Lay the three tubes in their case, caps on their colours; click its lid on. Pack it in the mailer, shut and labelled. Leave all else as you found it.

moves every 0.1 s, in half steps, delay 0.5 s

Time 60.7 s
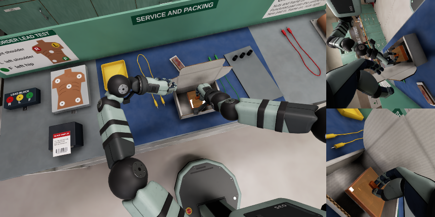C573 R541677321502600501476500597007t512529604i520549605m505549605r492536547e594585267 L502639323533565569410500543048t513491605i520431606m505430605r492466556e479601239

Rt500503499i500498499m500498499
R502500498t500499500i500501500m500501500
hold
Rt500499500i500501500m500501500
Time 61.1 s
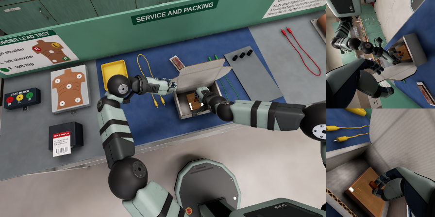C573 R541683321502600501476499597007t512529604i520549605m505549605r492536547e594592270 L502639322533565569410500543048t513491605i520431606m505430605r492466556e479600239

Ri500501500m500501500
Rt500497500i500503500m500503500
Rt500494500i500507500m500507500r500499503
Rt500494500i500507500m500507500r500498505
Rr500499506
Rr500499505
Rr500500504
hold
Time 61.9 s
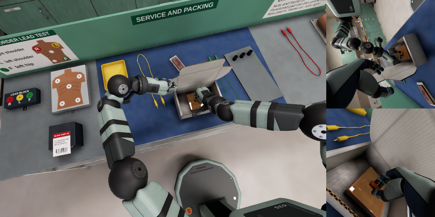C573 R541684321502600501476499597012t512526604i520551605m505551605r492536547e594592270 L502639322533565569410500543048t513491605i520431606m505430605r492466556e479601239

hold
R502482498e510500506
R504462498500498500500e518490508
R508438498506488500500e528464500
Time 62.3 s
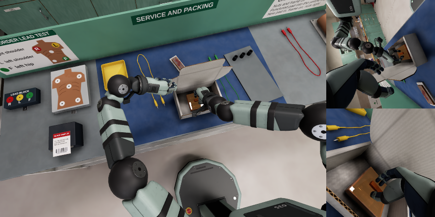C573 R541684321502600501476499597025t512521604i520558605m505558605r492534553e594592270 L502639322533565569410500543048t513491605i520431606m505430605r492466556e479601239

R514422496512474498500t501498500i500502500m500502500e536444492
R524422492522454496500t501495500i500505500m500505500e554434492
R532432490532436494500t500492500i500508500m500508500
R540442494536428494500t500491500i499509500m500509500
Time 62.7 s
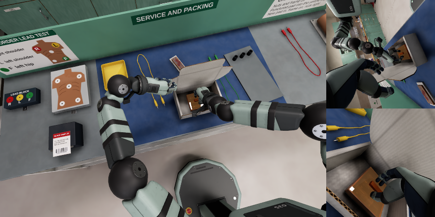C573 R541683321502600501476499597025t512520604i520558605m505558605r492534555e595592271 L501639322533565569410500543048t513491605i520431606m505430605r492466556e479600239

R546448500536426494500t500493500
R552454506536424494500
R556458510536424492500
R558460512536424492500
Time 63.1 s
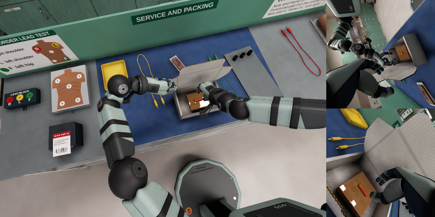C573 R543668321502599511457491590029t513518604i520560605m505561605r492534555e603580270 L501639322533565569410500543048t513491605i520431606m505430605r492466556e479601239

R556460514536426494500e594516509
R556460516536424494500
R556462522536424494500
R550466530536424494500
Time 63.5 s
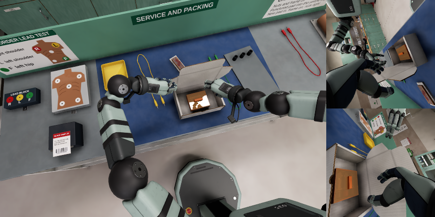C573 R552657322494593537417475551046t513510605i520569605m505569605r492534555e623570269 L502639322533565569410500543048t513491605i520431606m505430605r492466556e479601239

R542472540536426494500
R534476548536428494500
R528482550532434494500
R522488538524450494500
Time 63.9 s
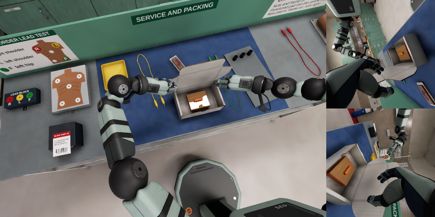C573 R563648325475582552404474493047t513509605i519569605m505569605r492534555e643571270 L502639322533565569410500543048t513491605i520431606m505430605r492466556e479601239

R514492522516468496500
R506492508
R504496500502496500500
R502496496
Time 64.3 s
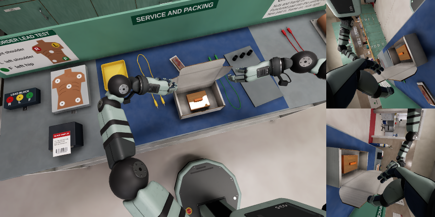C573 R572641334449569551422488439047t513509605i519569605m505569605r492534555e648580275 L502639322533565569410500543048t513491605i520431606m505430605r492466556e479601239

hold
hold
hold
hold
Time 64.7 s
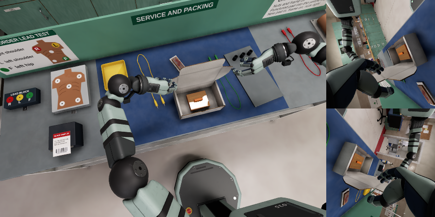C573 R574639340438565545441500419047t513509605i519569605m505569605r492534555e646591280 L502639323533565569410500543048t513491605i520431606m505430605r492466556e479600239

hold
hold
hold
R498498494
hold
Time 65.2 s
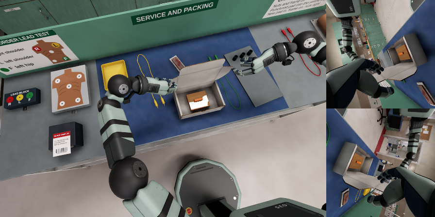C573 R574639340438565545441499419047t513509605i519569605m505569605r492534555e646591280 L502639322533565569410500543048t513491605i520431606m505430605r492466556e479601239

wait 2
R490508502 L510506506
R478518510 L518516518
R468530516 L524526530
R462534520 L526532536
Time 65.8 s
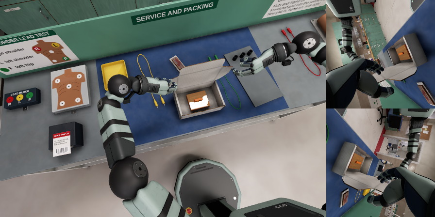C573 R574639340438565545441499419047t513509605i519569605m505569605r492534555e645590280 L502639322533565569410500543048t513491605i520431606m505430605r492466556e479601239

R470538514 L520536528500502500500
R484536506500502500500 L514534514502500500500
R492526496502510500500 L512526500502490500500
R496516490502520500500 L514516492500480500500
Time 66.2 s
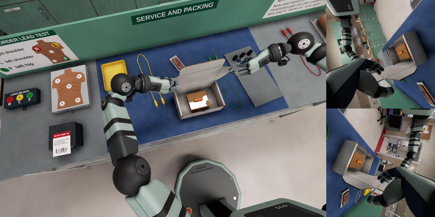C573 R571642342438565545441500419047t513509605i519569605m505569605r492534555e643593282 L504641325533565569410500543048t513491605i520431606m505430605r492466556e480603241

R500506486502528500500 L514504486500472500500
R502502484500534500500 L510498484500466500500e518398486
R502498484500540500500e506440478 L506496484500460500500e524402482
R500498484500542500500 L508500486500458500500
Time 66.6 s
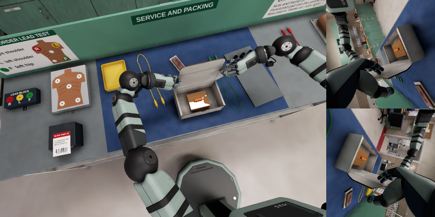C573 R565650345439565545440499420047t513509605i519569605m505569605r492534555e637602285 L507649332533564569410500543048t513491605i520431606m505430605r492466556e485612246

R498500484500542498500 L510500488500458500500
R494500486500542498500 L512500488500456500500
R494500486500542500500 L512500490500458500500
R492498484500542500500 L514498490498458500500
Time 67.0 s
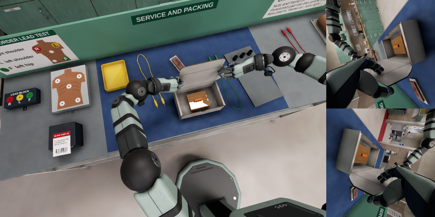C573 R565652344450565558424500435047t512509604i519569605m505569605r492534555e638591281 L509650330517564575403500522048t513491605i520431606m505430605r492466556e487595244

R490498484500542500500t502502500 L516498492498458500500
R488498484502542500500t503502500 L518498492500458500500t502499500
R486500482502536500500 L522500490500466500500
R484500480500524500500t503502500m500502501 L526500490500478500500m499499501
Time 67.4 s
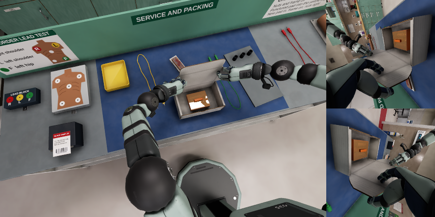C573 R565652341471565570408500462049t511508604i519569605m505569605r492534555e637579276 L510651328493564577400500491049t512491605i520431606m506430605r492466556e494578240

R480500478t503502500 L530500490t502498500
R478500476500500500500 L532500490500500500500
R476500476500492500500 L532500490500508500500
R476500478500486500500t502504500m500500499 L534500492500514498500t502496500
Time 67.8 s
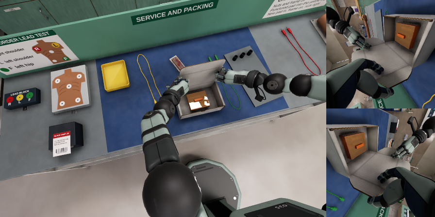C573 R564652338493564576400500491048t511508604i519569605m505568605r492534555e631572271 L512651326470564571408500462048t512492604i520431606m506432605r492466556e503569237

R476502480500482502500 L534502494500518498500
R476502484500480502500t501504501e506514512 L532502498500520500500t501495500
R478500486500480500500t501505500e506516514 L528500500500522500500m501500499
R482500490500480500500e504514512 L522498500500520500500t501495500
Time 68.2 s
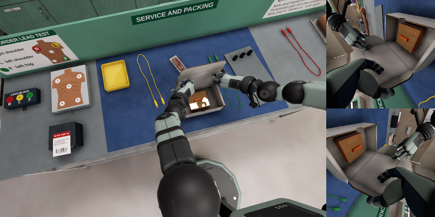C573 R560652334498564577400501497050t513507604i519569605m505570606r492534555e626569269 L517651323466564569410499456050t513493604i520431606m505430606r492466556e509566237

R498500496498486500500t500506500 L502500496500514500500t500494500
R518498500 L480498492
R534486496 L472486480
R540474486 L474470466
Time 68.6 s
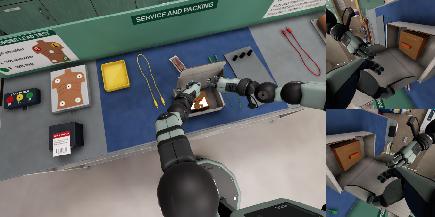C573 R555652330488564576401500484050t513507605i519569605m505570605r492534555e626570270 L524652323476564572405499469050t513493604i520431606m505430606r492466556e509567238

R540456470500500502500 L482450450500498496500
R538442456498502502500i500499500m500499500 L488438440498496492500i500501500m500501500
R538450466480508512500t499499500i500496500m500496500 L478452454486488476500t499501500i500504500m500504500
R540470492458516522500t499498500i500495500m500495500 L462476480470478456500i500505500m500505500
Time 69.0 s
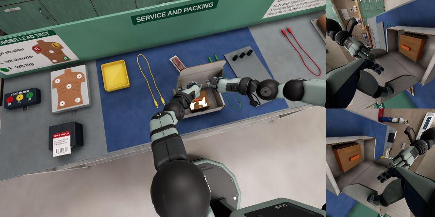C573 R556652330482565574403501476046t513510605i519569605m505570605r492534555e628571271 L523651322482565574403499477047t513490604i520431606m506430605r492466556e506568238

R540490520442522530500m500495500 L448498506460470442500i500504500m500505500
R538504534436526535500t500503500i500499500m500499500 L444508516457466436500t500493500m500501500r500500499
R540506534434528537500t500513498i500496499m500497499r500500499 L444510514457466434500t500499500
R542504530434528539500t500502500i500499500m500499500r500500501 L446506508457466434500t500498500m500501500
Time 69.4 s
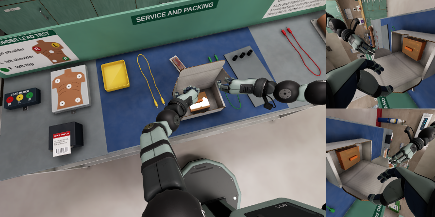C573 R564643323482566573403498477044t514513605i519569605m505570605r492534555e636564264 L519641312483567573403504474044t513487604i520431606m506431605r492466556e504560228

R542504526434526539500t500502500i500498500m500498500r500500501 L448506504459466436500
R542506528434526537500t500496501i500501501m500500501 L450510508459466436500r500500501
R534510530436526537500t500498500 L460520518457466436500
R526518534434528537500 L472528526457466436500
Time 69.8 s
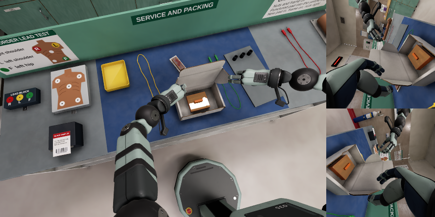C573 R572642327474586543404470501039t513513605i519564605m505565605r492534555e649568266 L508641312503588548420531449038t513486605i520436606m506435605r492466555e492565224

R514524534434528537500 L486532532459464436500
R502528530434526537500 L494534536459464436500
R492530528436526539500 L502534532462468440500
R488534528436528537500 L508530530466472448500
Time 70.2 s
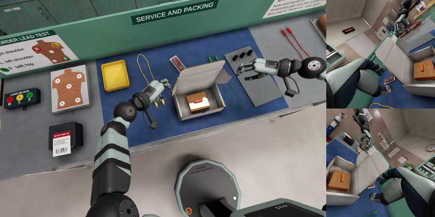C573 R580643332454588506419455538035t513516605i519563606m505563605r492534556e661581271 L499643314538589525455541421037t513486605i520436606m506437605r492466555e478578224

R482532524440526534500 L522518522478482466500
R478526518448522530500 L534506514492492486500
R472516506466514520500 L528498504
R468504494 L512496498
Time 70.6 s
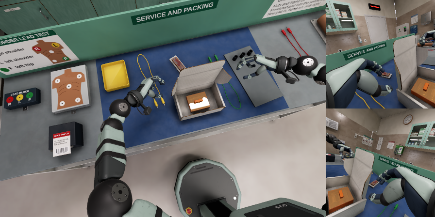C573 R581648339430568478442464573036t513515604i519564606m505564605r492534556e665597276 L497650321571569514495525403037t513485605i520436606m506437605r492466556e471595227

R474498490 L502498496
hold
R498498498500500500500
hold
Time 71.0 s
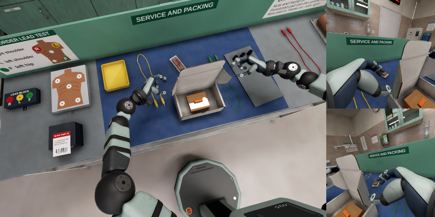C573 R576654344413538469462487592036t513515604i519564606m505564605r492534556e662612280 L502653326583554514510511401037t513485605i520436606m506437605r492466556e471603231

hold
hold
R502498496
hold
